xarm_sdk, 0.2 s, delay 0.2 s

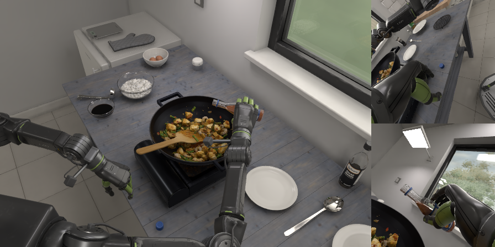R 662 -498 281, 88 4 -47, 47 -5 88, 37, tips 18 15 125, 21 68 126, 3 66 126, -12 65 121, -28 59 109. L 319 -155 135, -1 0 -100, -1 100 0, 30, tips 15 -16 124, 15 -78 125, 7 -44 74, -10 -40 66, -21 -39 59. Camera -163 -491 984, 70 16 -69, 22 -98 -1
right.set_servo_cartesian([662.1, -497.7, 281.1, 118.0, -3.5, 90.6])
right.set_gripper_position(331)
right.move_thumb(18.1, 14.8, 124.6)
right.move_index(20.9, 67.9, 125.8)
right.move_middle(3.3, 66.4, 126.1)
right.move_ring(-12.2, 65.5, 121.1)
right.move_little(-27.6, 59.0, 108.6)
left.set_servo_cartesian([319.3, -154.5, 135.3, 180.0, -0.4, -179.4])
left.set_gripper_position(266)
left.move_thumb(15.0, -15.8, 124.4)
left.move_index(15.0, -77.7, 124.9)
left.move_middle(6.5, -44.0, 73.7)
left.move_ring(-9.9, -40.5, 66.0)
left.move_little(-21.0, -39.1, 59.2)

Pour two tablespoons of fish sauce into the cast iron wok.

right.set_servo_cartesian([662.0, -497.6, 281.6, 118.0, -3.5, 90.6])
right.set_gripper_position(201)
right.move_thumb(19.4, 62.1, 107.5)
right.move_index(20.1, 42.2, 116.7)
right.move_middle(4.3, 51.1, 120.2)
right.move_ring(-12.2, 62.1, 120.1)
right.move_little(-27.5, 58.3, 108.4)
left.set_servo_cartesian([319.3, -154.4, 135.4, 180.0, -0.4, -179.4])
left.set_gripper_position(265)
left.move_thumb(15.1, -15.1, 124.1)
left.move_index(14.9, -78.0, 124.9)
left.move_middle(5.8, -44.1, 73.3)
left.move_ring(-9.9, -40.4, 65.6)
left.move_little(-21.2, -39.2, 58.8)
